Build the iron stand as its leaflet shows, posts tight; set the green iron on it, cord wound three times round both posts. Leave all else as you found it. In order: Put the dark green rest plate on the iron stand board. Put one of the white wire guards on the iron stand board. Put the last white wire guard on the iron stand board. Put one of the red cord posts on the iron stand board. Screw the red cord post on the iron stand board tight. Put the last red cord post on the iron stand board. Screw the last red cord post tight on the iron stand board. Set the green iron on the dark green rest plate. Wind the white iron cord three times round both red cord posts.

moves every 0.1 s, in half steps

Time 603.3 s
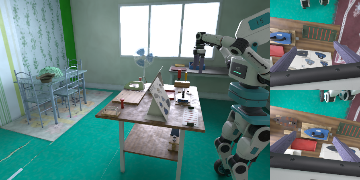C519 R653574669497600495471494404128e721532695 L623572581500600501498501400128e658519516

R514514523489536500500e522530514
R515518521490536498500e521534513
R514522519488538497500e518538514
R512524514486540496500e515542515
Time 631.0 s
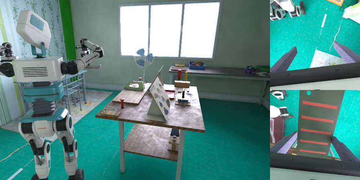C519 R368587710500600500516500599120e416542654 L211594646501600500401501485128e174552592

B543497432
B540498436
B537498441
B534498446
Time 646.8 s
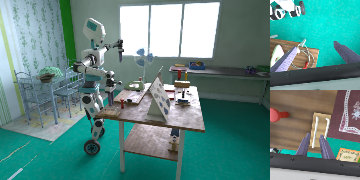C519 R447650589500600500472500404032e377570613 L452594842500600499498501600128e396552886

R500538500
R500526500
R500514500
hold
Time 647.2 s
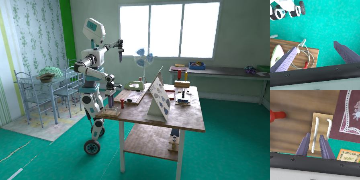C519 R447656589500600500472500404032e378570613 L452594842500600499498501600128e396552886

hold
R500498500500498500468
hold
hold
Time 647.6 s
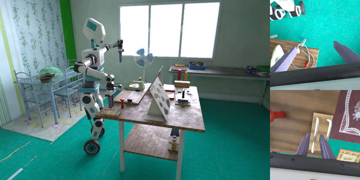C519 R447656589500600500472500404032e378570613 L452594842500600499498501600128e396552886

hold
hold
hold
R500498500
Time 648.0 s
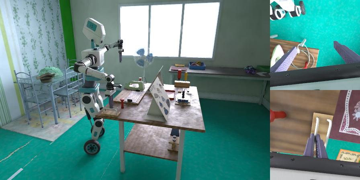C519 R447656589500600500472500404007e378570613 L452594842500600499498501600128e396552886

R500488500
R500472500
R500452500
R500436500
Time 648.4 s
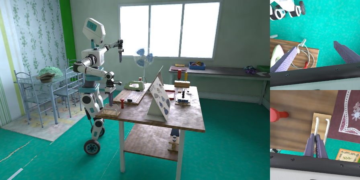C519 R447648589500600500472500404007e377570613 L452594842500600499498501600128e396552886

R501422503e492506503
R502418505500502500500e498506499
R511428515500510500500e509500499
R524442530499516502500
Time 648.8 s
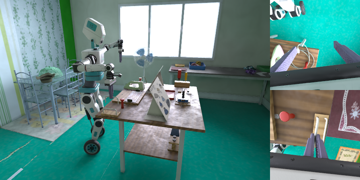C519 R448633591501600500469500405007e376570613 L452594842500600500498500600128e397552886

R538466544499522502500
R542488555500528500500
R550498562500534500500
R554500568502536501500
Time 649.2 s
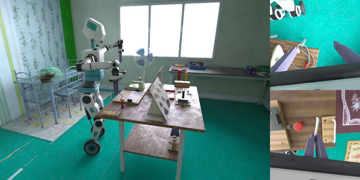C519 R457628602500600499450499414007e383568613 L452594842500600500498500600128e396552886

R555500571503536499500
R555500571501538498500
R555500571500538500500
R556498569500538500500
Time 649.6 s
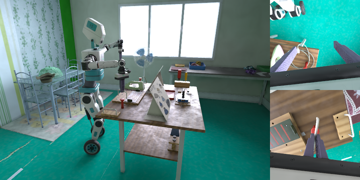C519 R471628620500600500425499434007e395566614 L452594842500600500498500600128e396552886

R556498569501538498500
R556500569501538498500e560486517
R556500569500536500500e565484521
R556498569500536500500e563484524
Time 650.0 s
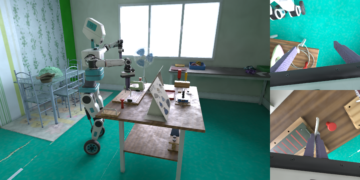C519 R484628635499600500409499458007e409563618 L452594842500600500498500600128e396552886

R553500570501538498500
R555498571501538498500
R555500571500538500500
R556500569500538500500
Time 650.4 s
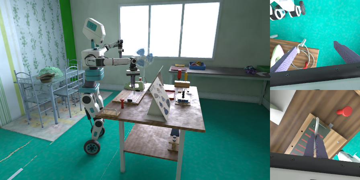C519 R496629651499600500401499486007e423561625 L452594842500600500498500600128e396552886

R556500569501536498500
R554500568501536498500
R552500567501536498500
R550506562501532498500
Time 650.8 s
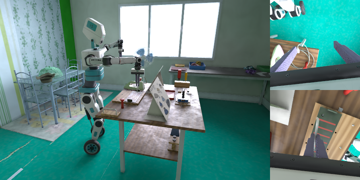C519 R508629666500600500401500513007e437560635 L452594842500600500498500600128e396552886

R543528553498528499500
R534550543498524499500
R521568526501514498500e520522524
R509572510501506498500
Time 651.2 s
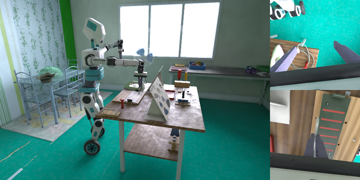C519 R514639673500600500404500527007e445564644 L452594842500600500498500600128e396552886

R502558501
R500538500
R500518500
hold
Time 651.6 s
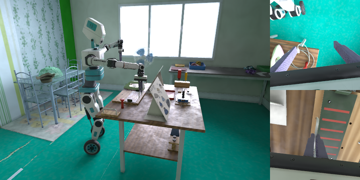C519 R514648674500600500404500528007e446567645 L452594842500600499498501600128e396552886

hold
hold
R502506501
R503514503500502500500
R501520503
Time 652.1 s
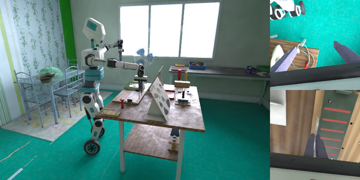C519 R514649674500600500404500528007e446568646 L452594842500600499498501600128e396552886

R500518500
R500518500
R502518501
R500518500
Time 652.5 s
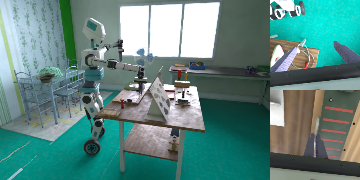C519 R514653674500600500404500529007e446570646 L452594842500600499498501600128e396552886

R500514500
hold
R500502500
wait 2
R500502500500500500525
hold
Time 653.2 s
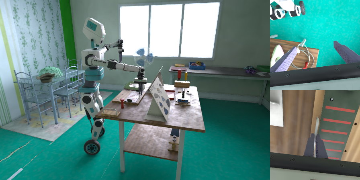C519 R514656674500600500404500529007e446571647 L452594842500600499498501600128e396552886

hold
hold
hold
hold
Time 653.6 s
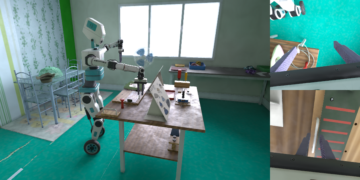C519 R514656674500600500404500529032e446571647 L452594842500600499498501600128e396552886

R500492500
R500480500
R500458500
R500434500
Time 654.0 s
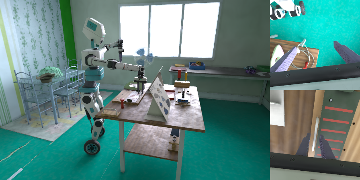C519 R514653674500600500404500529032e446569646 L452594842500600499498501600128e396552886

R496420494500498500500
R489418485500492500500
R476434468499484502500
R464458452499478502500
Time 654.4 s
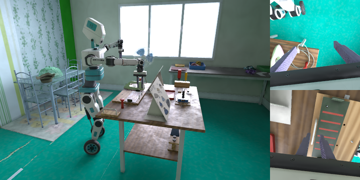C519 R512635670500600499403501523032e442562641 L452594842500600499498501600128e396552886

R454480439500472500500
R449496431502466501500
R446504427501464503500
R444506427499464502500
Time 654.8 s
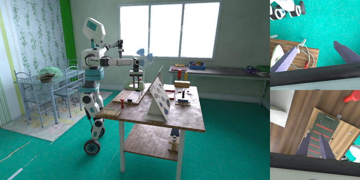C519 R502632658501600500400501502032e430562629 L452594842500600499498501600128e396552886

R444506427500464500500
R444506427500464500500
R444506427499464502500
R445506425499464502500
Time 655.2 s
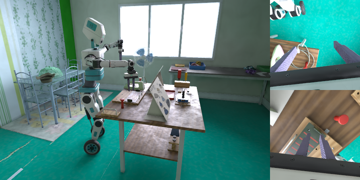C519 R488634639501600500404501471032e415564620 L452594842500600499498501600128e396552886

R443506424499464502500
R442506426499464502500
R444506427500464500500
R445506425500464500500
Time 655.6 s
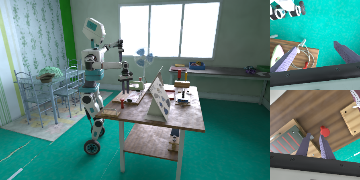C519 R477635625500600500414500449032e401566615 L452594842500600499498501600128e396552886

R445506425500464500500
R445506425499464502500
R445506425499464502500
R444506427500462500500
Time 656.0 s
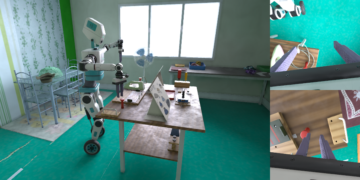C519 R463636606500600500434500425032e389567613 L452594842500600499498501600128e396552886

R442506426500462500500e453510498
R445506425500464500500e460512503
R448506428500466500500e466510503
R450504433497466501500e472506504
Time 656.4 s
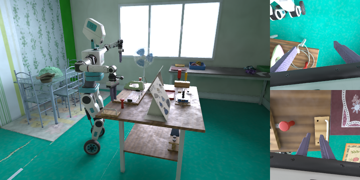C519 R451638590500600501457501410032e380569613 L452594842500600499498501600128e397553886

R460504446497472501500e481506503
R472504464500482500500
R484502480500492500500
hold
